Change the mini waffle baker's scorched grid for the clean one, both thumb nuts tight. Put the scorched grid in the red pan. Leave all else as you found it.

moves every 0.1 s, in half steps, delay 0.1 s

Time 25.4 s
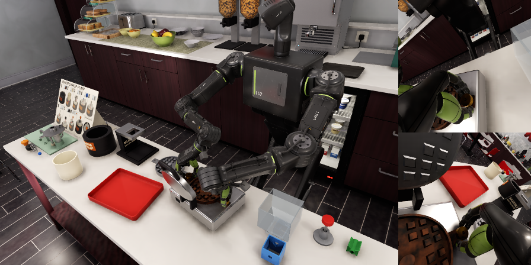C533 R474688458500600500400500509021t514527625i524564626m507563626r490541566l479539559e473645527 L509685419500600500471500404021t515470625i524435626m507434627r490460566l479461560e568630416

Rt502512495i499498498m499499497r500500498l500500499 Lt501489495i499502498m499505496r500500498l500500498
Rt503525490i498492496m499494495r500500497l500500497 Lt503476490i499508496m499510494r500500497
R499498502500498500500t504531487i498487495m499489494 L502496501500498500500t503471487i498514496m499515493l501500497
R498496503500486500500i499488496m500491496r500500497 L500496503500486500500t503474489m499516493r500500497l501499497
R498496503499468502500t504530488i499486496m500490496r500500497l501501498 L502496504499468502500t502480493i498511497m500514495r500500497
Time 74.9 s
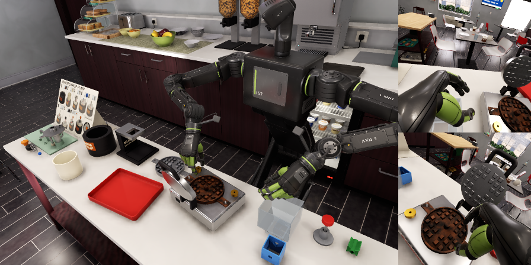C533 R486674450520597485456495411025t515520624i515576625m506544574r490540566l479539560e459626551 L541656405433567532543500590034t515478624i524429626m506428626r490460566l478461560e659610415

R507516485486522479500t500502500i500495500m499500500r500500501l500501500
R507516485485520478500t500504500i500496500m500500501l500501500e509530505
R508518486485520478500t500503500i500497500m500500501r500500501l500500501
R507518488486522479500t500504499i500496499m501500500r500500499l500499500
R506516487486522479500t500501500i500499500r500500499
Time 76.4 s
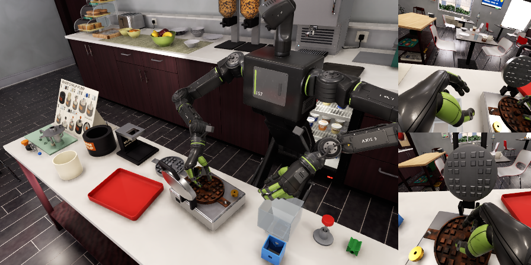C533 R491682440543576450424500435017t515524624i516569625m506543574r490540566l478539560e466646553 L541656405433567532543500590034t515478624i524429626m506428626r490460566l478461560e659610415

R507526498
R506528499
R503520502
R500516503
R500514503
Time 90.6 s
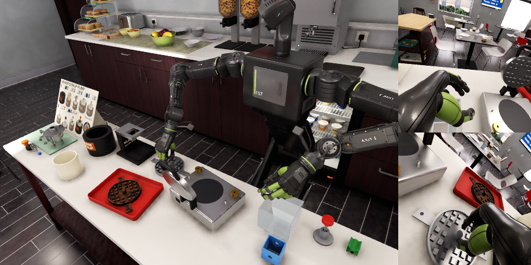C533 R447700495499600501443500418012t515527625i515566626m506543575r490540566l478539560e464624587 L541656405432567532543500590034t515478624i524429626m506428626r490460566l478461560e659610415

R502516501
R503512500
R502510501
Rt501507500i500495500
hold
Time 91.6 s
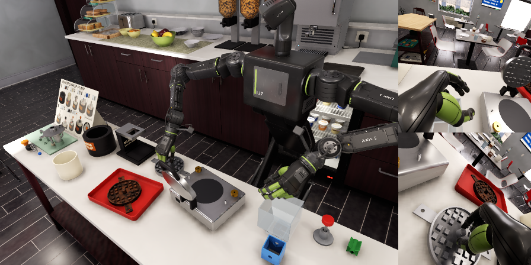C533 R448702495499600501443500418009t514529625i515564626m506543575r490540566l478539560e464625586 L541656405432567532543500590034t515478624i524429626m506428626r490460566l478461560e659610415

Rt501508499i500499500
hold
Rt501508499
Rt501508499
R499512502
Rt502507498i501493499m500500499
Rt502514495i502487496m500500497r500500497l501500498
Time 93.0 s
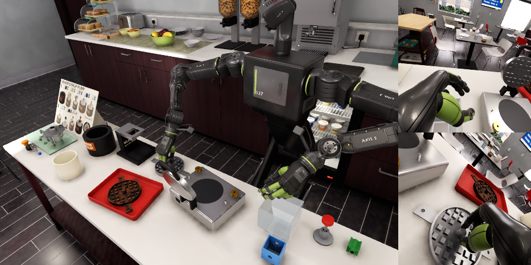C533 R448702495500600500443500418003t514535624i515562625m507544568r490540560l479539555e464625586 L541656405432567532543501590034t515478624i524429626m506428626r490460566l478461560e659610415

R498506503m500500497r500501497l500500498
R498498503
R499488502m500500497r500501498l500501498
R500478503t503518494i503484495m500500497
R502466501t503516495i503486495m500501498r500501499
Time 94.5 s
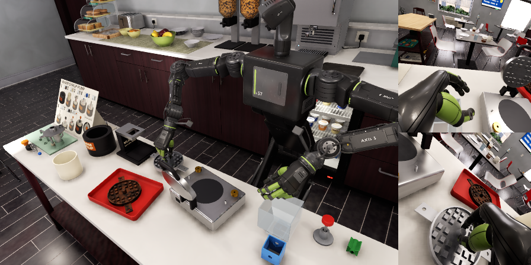C533 R448693495500600500443500418003t514535625i515562625m507545563r490542556l478541551e464621588 L541656405433567532543500590034t515478624i524429626m506428626r490460566l478461560e659610415

R515428484500506500500
R527422473499506502500
R540446453500504500500
R550474437500506500500
R553490430500506500500e480516420
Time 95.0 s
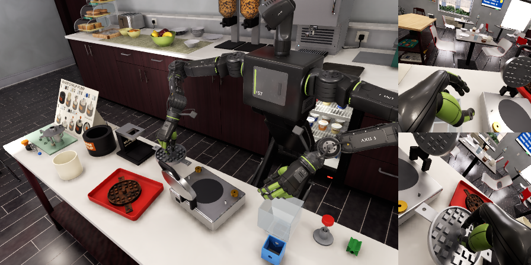C533 R454678487500600500440500420003t514535625i515562625m507545563r490542556l478541551e462619584 L541656405432567531543500590034t515478624i524429626m506428626r490460566l478461560e659610415

R555498431500504500500e483514415
R556500432500504500500e489514412
R556498432500504500500
R555498431500506500500
R555498431
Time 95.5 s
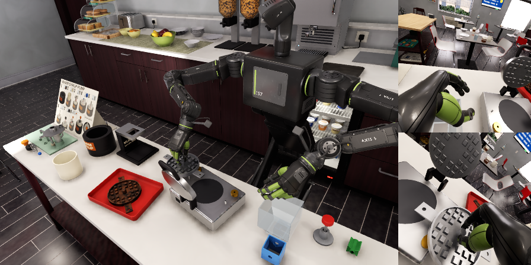C533 R471678465499600500435500424003t514535625i515562625m507545563r490542556l478541551e458625556 L541656405432567532543500590034t515478624i524429626m506428626r490460566l478461560e659610415

R554498433499504502500
R552498434499506502500
R550500440e522510418
R545502446500504500500e523504426
R539504457
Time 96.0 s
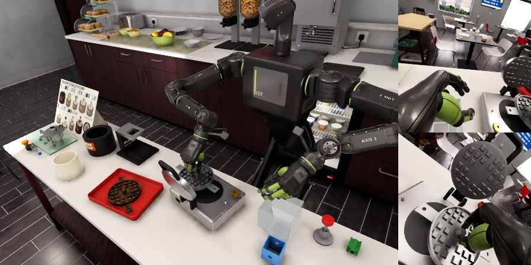C533 R484679447499600500432499427003t514535625i515562625m507545563r490542556l478541551e463628532 L541656405432567532543500590034t515478624i524429626m506428626r490460566l478461560e659610415

R535508466
R528510474
R525508479
R514502488
R506498499
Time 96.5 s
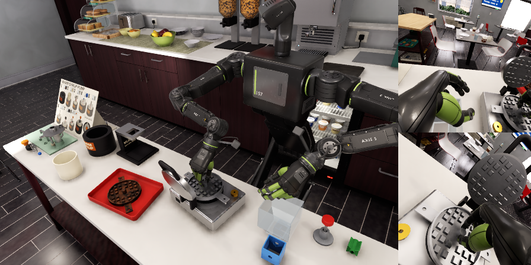C533 R492682439499600500432499427003t514535625i515562625m507545563r490542556l478541551e468631524 L541656405432567532543500590034t515478624i524429626m506428626r490460566l478461560e659610415

hold
hold
hold
hold
R500498503
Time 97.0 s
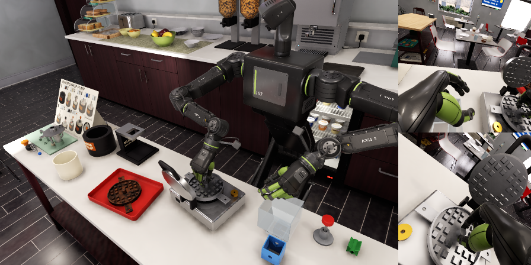C533 R492682439499600500432499427003t514535625i515562625m507545563r490542556l478541551e468631523 L541656405432567532543500590034t515478624i524429626m506428626r490460566l478461560e659610415

R500502503
R500504503
R500502503
hold
hold
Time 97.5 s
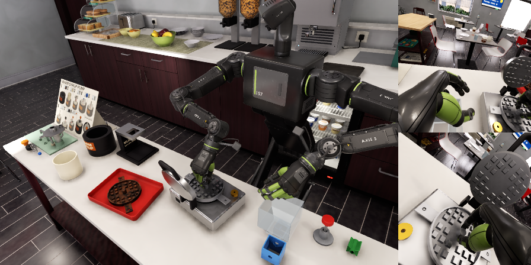C533 R492684439499600500432499427003t514535625i515562625m507545563r490542556l478541551e468632523 L541656405432567532543500590034t515478624i524429626m506428626r490460566l478461560e659610415

hold
R500502503
R500508503
R500510503
R500508503
hold
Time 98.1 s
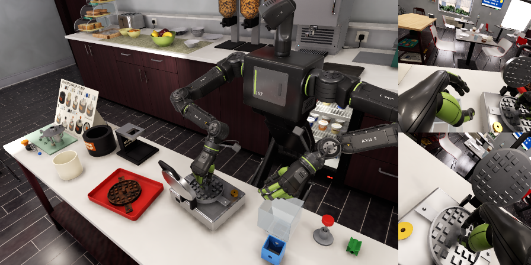C533 R492686439499600500432499427003t514535625i515562625m507545563r490542556l478541551e469633524 L541656405432567532543500590034t515478624i524429626m506428626r490460566l478461560e659610415

hold
R500496503
hold
R500498503t501515495i502486495
Rt501505499i501495499
Rt500499500i500501500
Rt500497500i500503500
Rt500495500i500505500
Rt501490499i500508499m500498503r500500503l500499504
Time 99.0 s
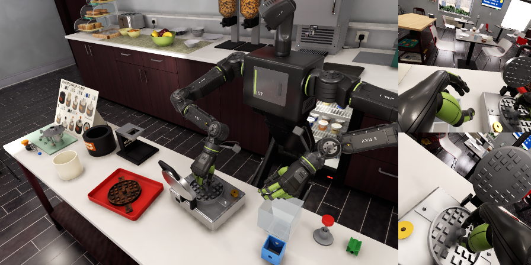C533 R492687439499600500432499427008t514532625i515566626m507545563r490542556l478541551e469634524 L541656405432567532543500590034t515478624i524429626m506428626r490460566l478461560e659610415

Rt501490499i500505500m500497505r500499504l500499503
Rt501493500i500501500m500498508r500498507l501498506
R500496503t500499500i500498500r500500504l501500503
R500480503m500501505r500500504l500500503
R499462504498498499500t500502500m499501504r500500502l500500502e492478501
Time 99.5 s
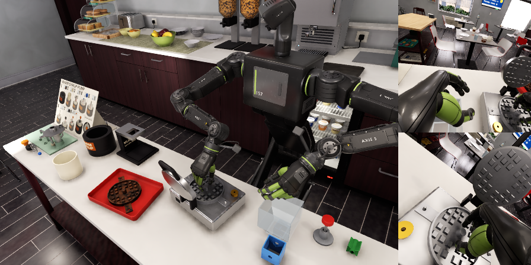C533 R492685439499600500432499427016t515524624i515569625m507542571r490541563l478540557e469633524 L541656405432567532543500590034t515478624i524429626m506428626r490460566l478461560e659610415

R497460510498486499500m500501502r500500502e483472515
R492466514500470500500m500501502r500500502
R489472520500456500500l501500501
R486474524500448500500r500499501
R486476524500446500500r500499501
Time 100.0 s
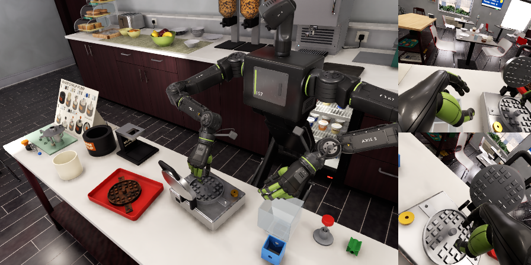C533 R490677443499600500458500409016t515525624i515569625m507544574r490541565l479540559e463626533 L541656405432567532543500590034t515478624i524429626m506428626r490460566l478461560e659610415

R487476526500446500500l500499501e480470548
R487476526500446500500e482466545
R487476523498448499500
R489482517498462499500
R494488511500476500500
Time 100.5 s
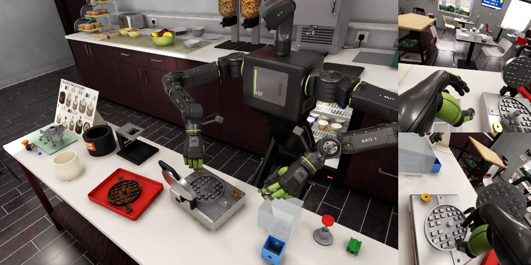C533 R486671449500600500504500400016t515525624i515569625m507544574r490540566l478539560e458619544 L541656405432567532543500590034t515478624i524429626m506428626r490460566l478461560e659610415

R498492506500488500500
R499496504
hold
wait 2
Rt500496501i500505502m499500504
Rt500485502i502517503m499504522
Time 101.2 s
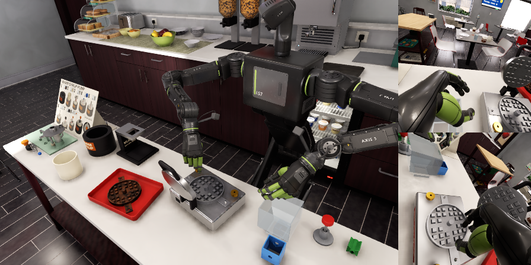C533 R486671449500600500509500400017t515525625i515570626m506544575r490540566l478539560e458619545 L541656405432567532543500590034t515478624i524429626m506428626r490460566l478461560e659610415

Rt500472501i505528501m498526543
Rt500468498i505528498m497551545
Rt500476496i507521496m500557528
Rt500488497m503538508
Rm503519500
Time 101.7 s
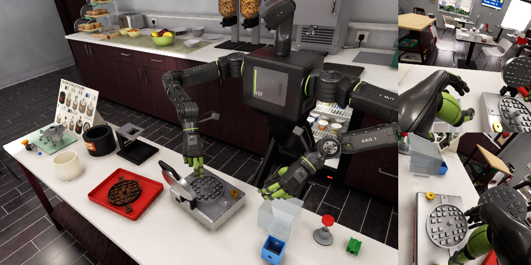C533 R486671449500600500509500400096t515489623i523604625m505600626r490540566l478539560e458619545 L541656405432567532543500590034t515478624i524429626m506428626r490460566l478461560e659610415

hold
hold
R501500506500490500500t500505501i500494500m500493500 L495498506498498493500t500501500i500499499m500499499
R500502510500480500500t500511501i500488500m500488500 L490500513496496486500
R496504515500468500500t500515501i500488500m500488500 L482502519493494479500m500499500
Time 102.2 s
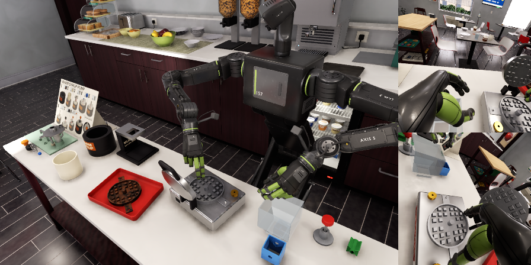C533 R486671450500600501514501401096t515491624i524601626m506602625r490540566l478539560e458619545 L541657405435569530542500591035t515478624i524428625m506428625r490460566l478461560e658610414

R495504519500456500500t500513500i500489500m500488500 L477502523490490471500
R497506520499448502500t500512500i500487500m500488500 L470504528487488464500
R495510522499444502500t500513500i500487500m500488500 L468506531487488462500
R497510523500442500500t500514500i500488500m500488500 L468506531487488459500
R497508523500440500500t500512500i500494500m500488500 L468508531485488458500
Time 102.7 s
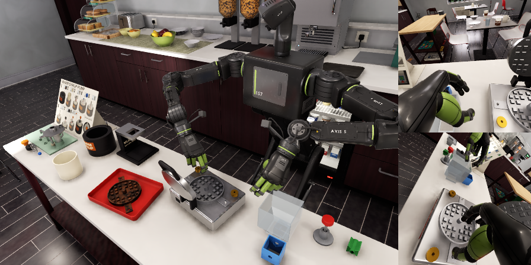C533 R485674455499600501561501421051t515514624i524579625m506581625r490540566l478539560e458622547 L534660412460590516531497595036t515479624i524428625m506427625r490460566l478461560e632610402

R497508523500440500500i500495500m500495500 L468508531485486458500e357480478
R500508523500442500500t500502500i500496500m500495500e506506487 L469510529485486458500e357478493
R500508523499440502500t500498500i500499500m500499500e506504469 L471512530486486460500e364484507
R497508523499440502500t500503499i500498499m500496499r500500499l501501499e507504465 L472518532487486464500
R498506522500442500500t500502500i500499500m500499500r501500500l501500500 L471526536492480478500e393504522
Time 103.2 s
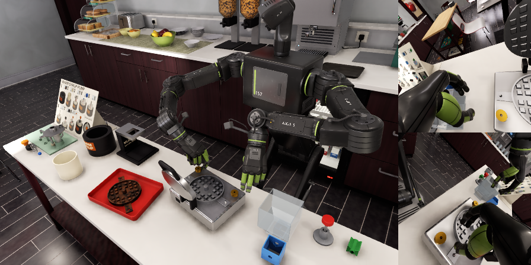C533 R484676461500600500592500462039t515519624i524574625m506574625r490540566l478539560e460624542 L527664419493600502519499598036t515479624i524428625m506427625r490460566l478461560e602607400

R501508521502442501500t500506499i500497500m500497499r500500499l500500499 L471536543498474493500e405500529
R501510518502440501500t501512498i499494500m500495499r500500497l500500498 L472540542500474500500e415490532
R501510518500442500500t500499500i500500501m500500501r500500501l500500501 L479540537500474500500e429504531
R500508516499452502500i500502500m500502501r500500501l500500501 L486536527500480500500e451516523
R500510513499464502500 L493532518500488500500
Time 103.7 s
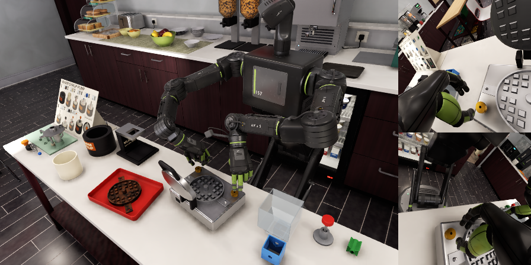C533 R483679466500600500598500520031t515524624i523571626m506571625r490540566l479539559e463624531 L519676429500600500494500600036t515479624i524428625m506427625r490460566l478461560e575608409

R503516510500480500500 L497524510
R502522507502494501500 L499520504
R502516504 L502512501
R502504501
hold
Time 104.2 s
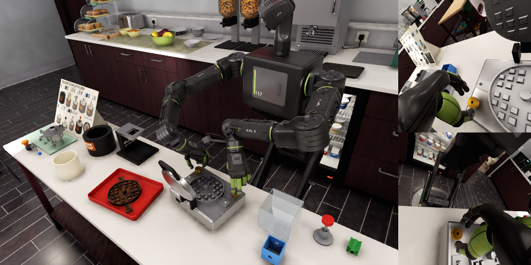C533 R483683468500600501596500529036t515521624i524572625m506572625r490540566l478539560e464626530 L519680430500600500492500600036t515479624i524428625m506427625r490460566l478461560e573611410

R502498501
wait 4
R503498500 L501498498
hold
L503498500
hold
hold
R502510504 L500512503
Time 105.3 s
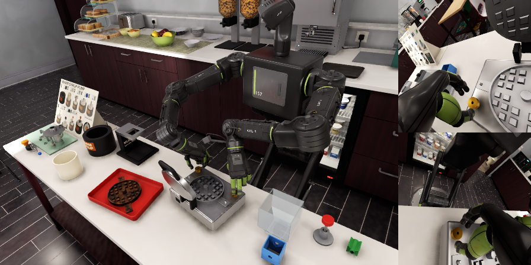C533 R483683467500600501596500528036t515521624i524572625m506572625r490540566l478539560e464626529 L519680430500600500492500600036t515479624i524428625m506427625r490460566l478461560e573611410

R501522508 L498526506
R499526507 L501526506
R500520503 L500518503
R502510501 L502510501
hold
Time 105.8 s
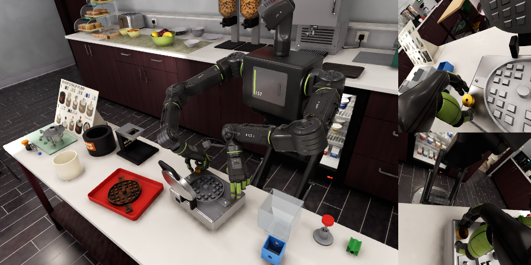C533 R483689468500600501596500528036t515521624i524572625m506572625r490540566l478539560e464629530 L518686431500600500492500600036t515479624i524428625m506427625r490460566l478461560e572614411

hold
Rt500505500i500495500m500495500 Lt500495500i500505500m500505500
Ri500490500 Li500510500
Ri500494500m500495500 Lt500495500m500505500
Rt500503500i500496500m500495500 Lt500496500i500504500m500506500
Rt500503500i500498500m500495500 Lt500496500i500502500
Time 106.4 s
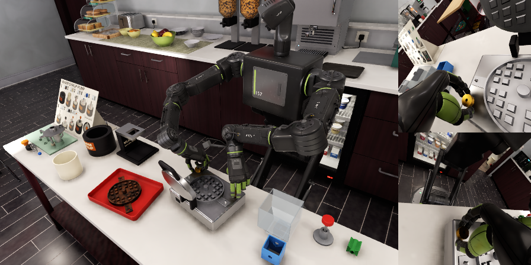C533 R483689468500600500596500528025t515526624i524565625m506567625r490540566l478539560e465629530 L518686431500600500492500600025t515474624i524436625m506432625r490460566l478461560e572615411

Lt500499500m500501500
Rt500501500i500499500m500499499 Lt501495499i499503500m500501499r500499499l501500499
Rt500505498i500498499m500497498r500500499l501500499 Lt501491498i499505499m500503498r500500497l501500497
Rt501510498i499496499m500495498r500500497l501500497
Rt501512497i499495499m500494498 Lt501489497i499507498m500506498r500500497
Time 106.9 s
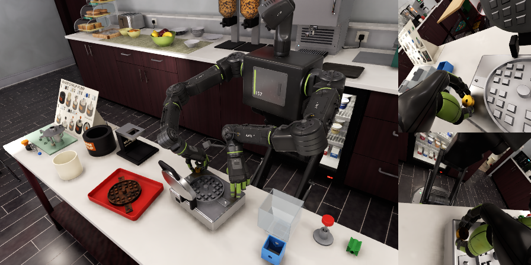C533 R483689468500600500596500528023t515527624i524564625m506565625r490540566l478539559e465629530 L518686431500600500492500600022t515473624i524437626m507435625r490460565l479461559e572615411

Rr500500497 Lr500500497l501499497
Rt500508498r500500497l501501497
Lr500500497
Rr500500497 Lm499505499r500499497l500500498
Rr500500497l500500498
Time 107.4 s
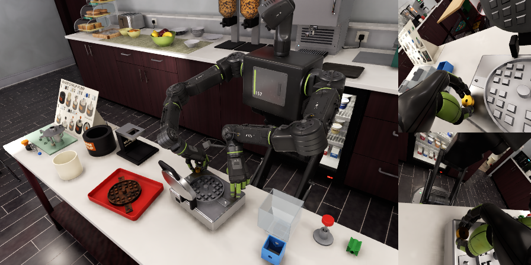C533 R483689468500600501596500528021t515528624i523564625m507564625r490540561l479540555e465629530 L518686431500600500492500600020t515472624i524437625m507436625r490460560l479460554e572615411

R503496500 L502496501r500499497l500500498
R500480497r500501497l500500498 L498482496
R492466491 L493468492
R483470479 L484470482r500499499l500499499
R475482470m500496499r499501499l500501499 L475482470
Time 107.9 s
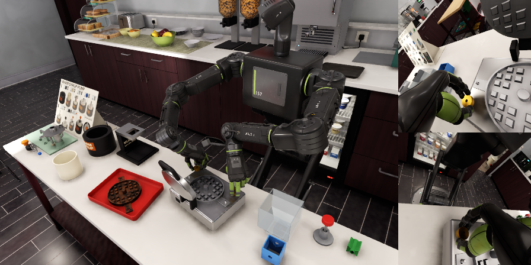C533 R482685467500600500596500528021t515528624i523563625m507564625r490541557l479540552e464627529 L517683430500600500492500600020t515472624i524437625m506436626r490459557l479460552e572613411

R471492466 L472492468e496490502
R474498469498498499500 L474498469r499499499l500499499e491492505
R480502477r500502499l500501499 L480500477
R485502483499500502500 L487500484
R493498492 L493498492
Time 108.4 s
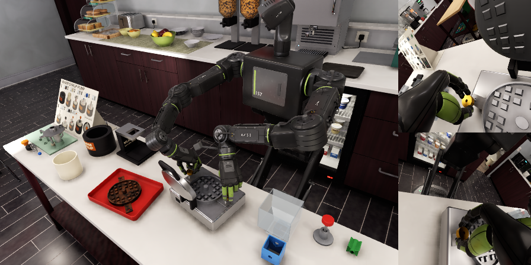C533 R474684458501600500596499529021t515528624i523564625m507564625r490542556l478541551e470626517 L510681421500600500492500600020t515472624i524437625m506436626r490458556l478458551e571611411

hold
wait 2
R502498501
hold
R505500504 L501500498
R503502505 L501502498
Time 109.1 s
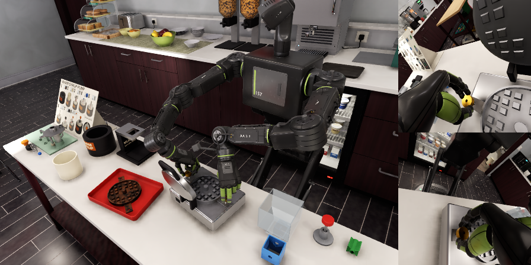C533 R473684457500600500596500529021t515528624i523564625m507564625r490543556l478542551e470626517 L509681420500600500492500600020t515472624i524437625m506436626r490458556l478458551e571611411

R502502504 L503504500
R503502502 L502504501
R503504502 L502502501
R503504502 L502504501t500490498i499507498r500499500
R502504501 L502504501
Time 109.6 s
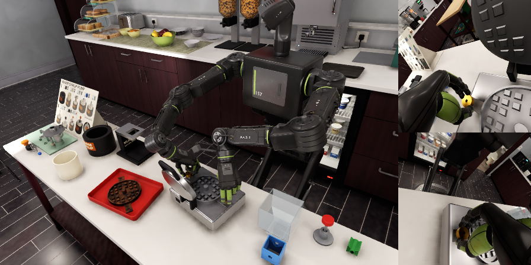C533 R474686458500600500596500529021t515528624i523564625m507564625r490543556l478542551e470626517 L509683420500600500492500600020t515472624i524437625m506436626r490458556l478458551e571612411

L502504501t500489497m500505498
Lt501488497
Lt501490497i499505498m500503498
Rt501509498m499494498 Lt501489497
Rt501511497i499494498 Lt501487497i499506498m500504498
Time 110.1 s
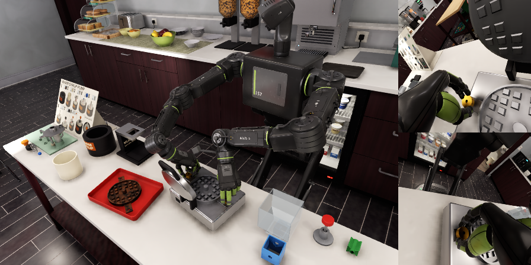C533 R473686458500600500596500529020t515528624i524564625m506564626r490543556l478542551e470627517 L509684420500600500492500600020t514473624i524438625m506437625r490457556l478458551e571612411

R502498501t501513497i499493498m499493497 L504496501t502485496i499507498m500505498
L503498500
R503500502 L503500500
R503502502t501507498i499495498m500495498 L503500500
R502502501500510500500t501508498 L503500500500508500500
R502500501500526500500t501510498e489502517 L503500500500526500500
R500500500502556501500t502511497i499494498m500495498 L504500498501556498500
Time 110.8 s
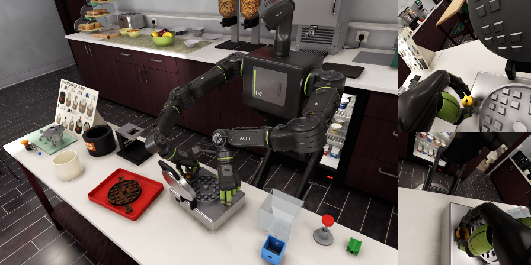C533 R474687458500600500596500526020t515528624i523563625m506564625r490543556l478542551e470627518 L509684420500600500494500600020t515472624i524438625m506437625r490457556l478458551e571612411

R500500500500590500500t502513497m500494498e463512585 L504502498501588498500e562476467
R500498500501610498500i499493498 L504502498501608498500
R499498502500614497500t501511497i499492498e468506608 L504502498501614498500e589476469
R499498502498606499500 L505502497500606500500
R500496500498592499500 L507504498500592500500t499485496m500503499e561478485
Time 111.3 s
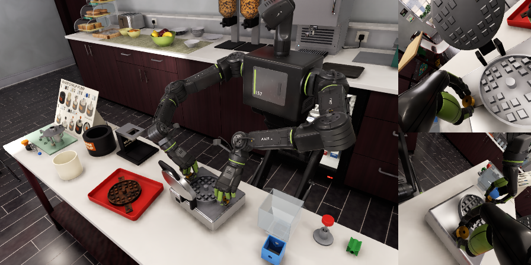C533 R474687458499600501585501448019t515530624i524565625m506564625r490543556l478542551e461629540 L509684420500600500569499572020t516473624i524438625m506437624r490457556l478458551e588606403

R500496500498580499500 L507504498501580498500
R500496500498568499500 L505504497501570498500
R500496500498552499500 L505504497500552500500i498509497m500504499e503466502
R500498500498540499500 L505504497500538500500
R500498500500534500500 L505504497501534498500
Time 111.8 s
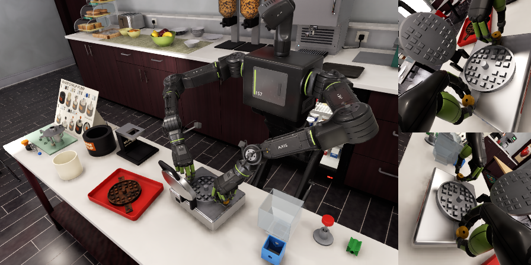C533 R474687458500600500527500404019t515530624i524564625m506564625r490543556l478542551e458626554 L509684421500600500600500506020t516471624i524437625m506436625r490457556l478458551e596596402

R502496501500532500500 L505504497501534498500e480472509
R502496501500534500500 L505504497500534500500e493498502
R502498501500534500500 L505504497498534499500
R502498501503536500500 L504504498498538499500e528570484
R502498501503548500500 L504506498501548498500e531600484
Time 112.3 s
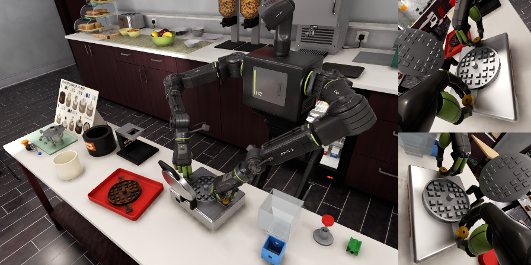C533 R474687458500600500495500400019t515530624i524565625m506564625r490543556l478542551e459627555 L509684420500600499597500474020t515471624i524437625m506436625r490457556l478458551e597599402

R502498501500556500500e501510496 L504504498501556498500e517598495
R502498501500560500500t500509498e508526481 L503504500501560498500e498586503
R502500501501570498500t500507498i498493498m501495498 L503504500501572498500e474582513
R502500501501592498500t500506498 L503504500501594498500
R502502501503610500500t500507498 L503504500501610498500
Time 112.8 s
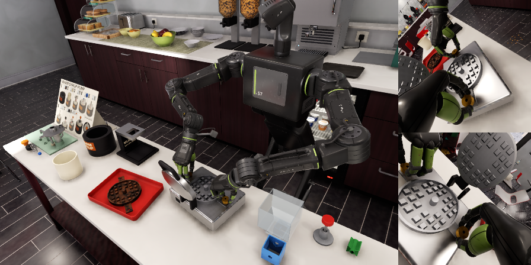C533 R474687458500600500446500416020t515529624i524564625m506564625r490543556l478542551e461632551 L509684420500600499571499430020t515471624i524437625m506436625r490457556l478458551e597618402

R502502501503616500500t501510498i499493498e537538402 L501504498501618498500
R502502501501608498500t501512497i499493498m499495498 L500502500501608498500
R502502501503586500500t502513497 L502502501501586498500e409496547
R503502502503556500500 L502500501501558498500
R503502502503526500500 L502500501500528497500
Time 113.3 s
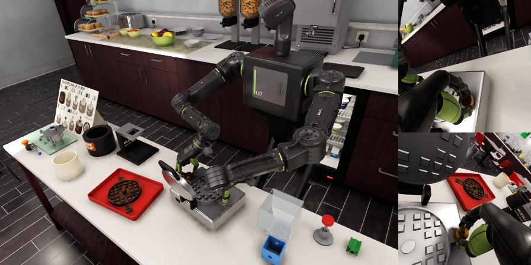C533 R474687457499600499400499502020t514528624i523563625m506563625r490543556l478542551e471642527 L509684420499600500477500403020t514471624i524437625m506436625r490457556l478458551e569622414

hold
hold
R502500501501484498500t502510498i499495499m500496499 L500500503499486502500t501490498i499508498m500505499
R502498501501464498500t501504499i500498499m500499499 L500500503499466502500t500496499i499503499m500502499
R502494501500432500500t499499500i500501500m500501500e466472552 L502496501499432502500t500501500i500499500m500499500e562498460
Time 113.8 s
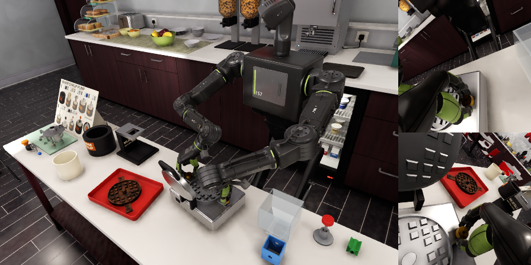C533 R474687457500600500400500501020t515528624i523564625m506563625r490543556l478542551e470642529 L509684420500600500478500402020t513471624i524438625m506435625r490457556l478458551e571622412

R502488501497402500500t499497500i500502500m500503500 L502492501499402502500t501503500i500496500m500497500
R503488502497388500500t499496500i500504500m500505500 L502492501499388502500t501504500i500495500m500496500e606492454
R503492502499388502500m500504500 L502494501499388502500e600484464
R503494502499404502500m500504500r500499501l500500501 L503496502500404503500
R502494501497420500500i500502500r500498504l500499503 L502496504499420504500i500499500m500499500r500501501l500500501e551468484
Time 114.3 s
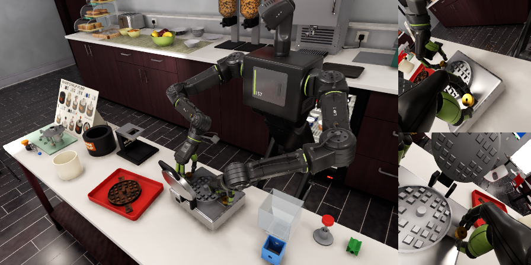C533 R474686458499600501432500427028t515524624i524568625m506567625r490543556l478542551e462634547 L509683420501600499557498418029t514475624i524432625m506431625r490457556l478458551e592619403

R500496500498428499500l501497504e487462533 L502498501500428503500i500498500r500502503l500501504
R500496500498434499500r500499507l500499504 L502496501500434503500t501501500m500499500r500501503l501503504
R497496500498442499500i500501500m500501500r500499505l500499502 L502496501499440502500r500502506l500501504
R499498502498446499500r500499504l500500502 L502498504500444500500r500501505l500500502
R500496500497446500500t501500500r500500502e498492499 L502496504500446500500r500500504l500500502e506508499
